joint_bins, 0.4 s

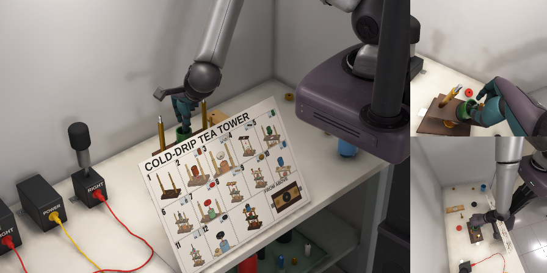R joints -3 68 28 107 55 -54 -32, 515 150 208, 5 -1 -100, 94 -35 5, 12, tips 16 28 124, 15 66 125, 6 44 71, -10 41 63, -22 40 57. Torso joints 936. Base. Camera -546 1045 1170, 60 -55 -59, -70 -71 -5

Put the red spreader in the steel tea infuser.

130 115 131 135 137 130 122 30 128 128 128 128 128 128 128 128 129 128 128 129 128 128 128 128 128 128 128
